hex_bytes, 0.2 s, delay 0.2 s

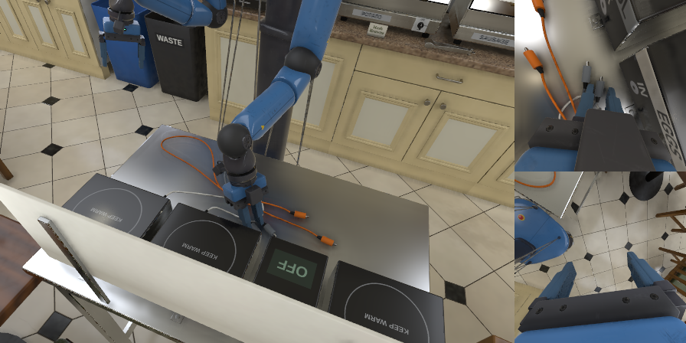R -386 497 912, -16 98 -14, -90 -20 -38, 94. L 33 652 441, 24 92 -32, -80 0 -59, 25. Base. Camera 680, 5 73 69, 100 -7 0

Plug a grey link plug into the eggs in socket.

8008008008008008000007FA802819800800800BBD800800800
